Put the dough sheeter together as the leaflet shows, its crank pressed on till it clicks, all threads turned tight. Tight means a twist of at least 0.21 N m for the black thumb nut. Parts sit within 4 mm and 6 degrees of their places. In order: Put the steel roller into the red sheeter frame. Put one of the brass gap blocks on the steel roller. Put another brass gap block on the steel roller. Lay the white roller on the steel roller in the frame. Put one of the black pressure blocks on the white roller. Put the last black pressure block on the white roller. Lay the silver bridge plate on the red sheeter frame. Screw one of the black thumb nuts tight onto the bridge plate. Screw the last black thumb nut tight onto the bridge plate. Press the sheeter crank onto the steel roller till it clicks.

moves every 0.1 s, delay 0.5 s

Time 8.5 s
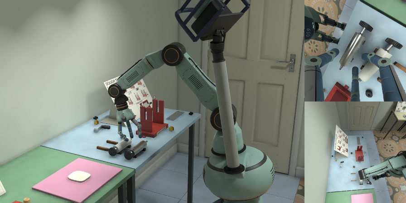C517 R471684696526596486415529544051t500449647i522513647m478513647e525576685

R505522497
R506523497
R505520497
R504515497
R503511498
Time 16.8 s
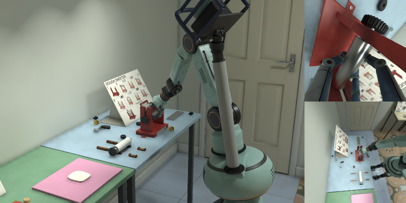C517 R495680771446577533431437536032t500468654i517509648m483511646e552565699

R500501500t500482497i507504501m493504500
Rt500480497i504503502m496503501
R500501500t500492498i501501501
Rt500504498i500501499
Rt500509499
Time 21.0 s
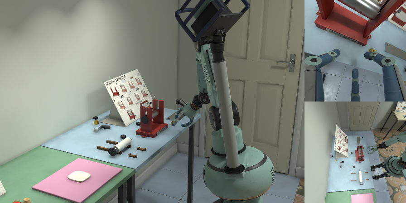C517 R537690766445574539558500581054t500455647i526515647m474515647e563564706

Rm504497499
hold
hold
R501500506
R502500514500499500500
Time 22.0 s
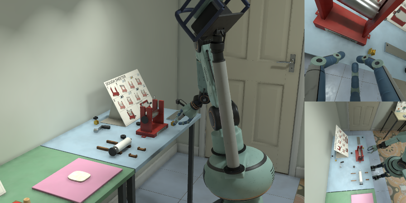C517 R537690769445574539558500582025t500463647i511506647m489506647e564565708

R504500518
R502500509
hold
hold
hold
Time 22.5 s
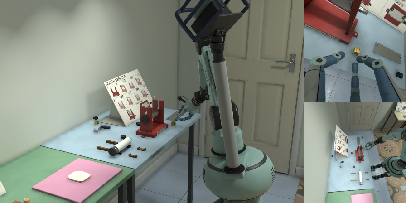C517 R541690786443575535554500584025t500463647i511506647m489506647e566570718

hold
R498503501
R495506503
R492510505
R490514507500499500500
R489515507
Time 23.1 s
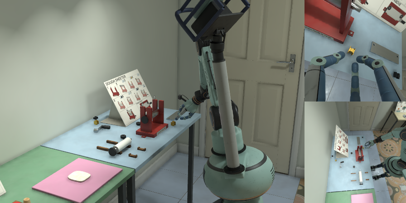C517 R541690789444574536554500584025t500463647i511506647m489506647e567571719

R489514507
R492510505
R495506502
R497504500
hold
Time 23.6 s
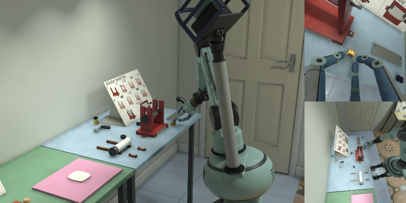C517 R537695791443574535553500585025t500463647i511506647m489506647e564575725

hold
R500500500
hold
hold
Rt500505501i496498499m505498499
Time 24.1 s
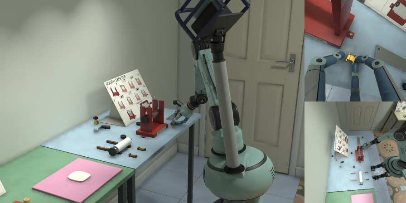C517 R534699793443574535553500585025t500463647i511506647m489506647e563578727

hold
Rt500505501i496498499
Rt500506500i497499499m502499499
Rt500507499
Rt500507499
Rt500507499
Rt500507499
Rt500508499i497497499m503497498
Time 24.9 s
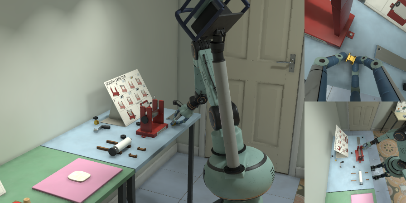C517 R534700793443574535553500585016t500469648i507504646m493504646e563578727

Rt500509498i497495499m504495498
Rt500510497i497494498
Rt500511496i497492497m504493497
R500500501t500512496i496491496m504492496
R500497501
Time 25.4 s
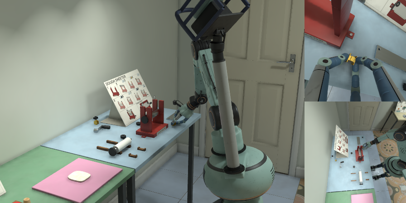C517 R534699793443574535553500585013t500474648i507505646m493505646e563578727

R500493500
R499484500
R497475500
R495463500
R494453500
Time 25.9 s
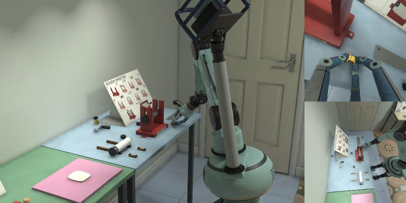C517 R534699793443574535553500585012t500474648i507504647m493504646e563578727

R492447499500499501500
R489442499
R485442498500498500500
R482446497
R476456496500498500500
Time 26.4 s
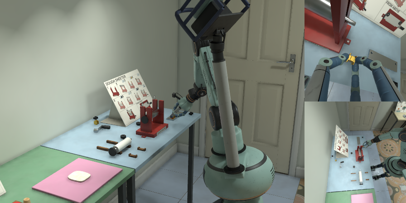C517 R532683793443574536553500585012t500474648i507504647m493504646e564569715

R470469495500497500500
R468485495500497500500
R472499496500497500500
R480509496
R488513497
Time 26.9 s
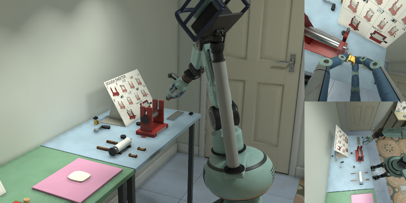C517 R521652791442574534550500586012t500474648i507504646m493504646e564560697

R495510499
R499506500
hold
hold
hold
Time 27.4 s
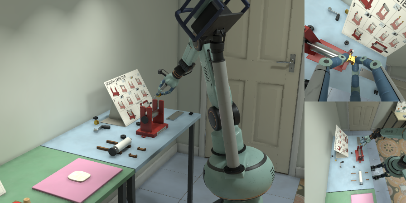C517 R510654789441574532547500588012t500474648i507504646m493504646e561561696

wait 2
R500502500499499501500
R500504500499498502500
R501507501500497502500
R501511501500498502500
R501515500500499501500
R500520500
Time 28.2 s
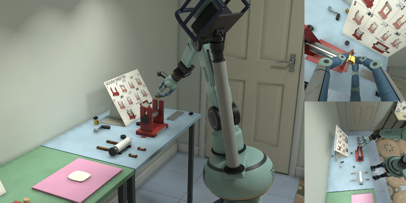C517 R510655789441574532547500588012t500474648i507504646m493504646e561561697

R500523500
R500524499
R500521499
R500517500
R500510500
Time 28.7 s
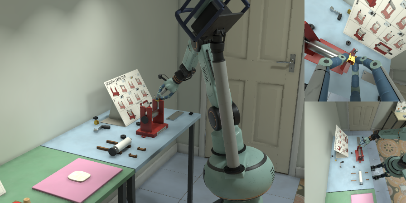C517 R510661789438573529544502590012t500474648i507504646m493504646e560564703

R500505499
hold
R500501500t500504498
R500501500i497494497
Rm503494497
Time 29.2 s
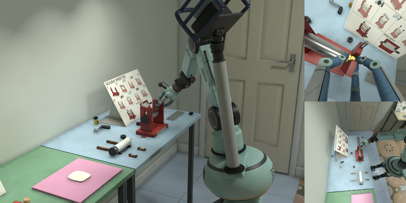C517 R510672789438573529544502590012t500474648i507504646m493504646e558567708

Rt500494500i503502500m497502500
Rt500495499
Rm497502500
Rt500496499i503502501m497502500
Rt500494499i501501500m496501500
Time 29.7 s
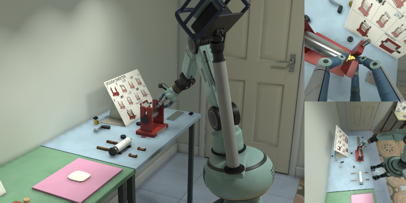C517 R510672789438573529544502590013t500472648i507504646m493503646e558567709

Rt500492500i501500500m497500500
Rt500494501m500499500
Rt500497501
Rm502499500
Rt500501500
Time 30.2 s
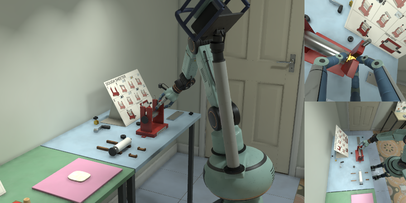C517 R510673789438573529544502590022t500467647i510506647m490506646e558567709

hold
hold
R501499500m501500500
R502498501m502499500
R504494500
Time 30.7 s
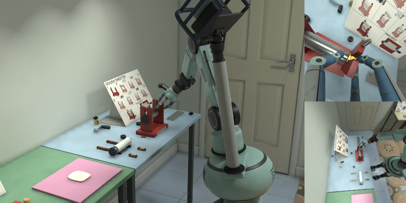C517 R510673789438573529544501590027t500460648i510506646m489506646e558567709

R507489499m500500501
R510481497t500501499m499500500
R510474495
R506469491t500501499
R499468487
R487468482499501500500
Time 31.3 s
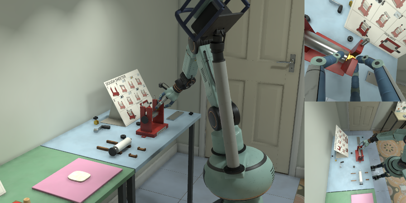C517 R512670789438573529544501590025t500461648i510506646m491505646e559566707

R475472478499501499500
R465477474500502499500
R458481471500503499500
R454486472499503499500
R451491475499503499500
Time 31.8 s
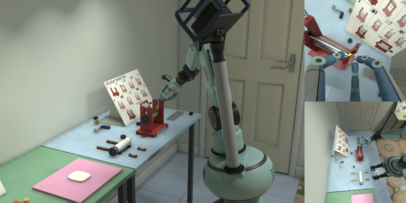C517 R513654783438573530545502589025t500462646i510506646m490505646e562560693

R450496480500504499500
R448499485500505499500
R445503492500505500500
R443508500500505501500
R444512508500505501500
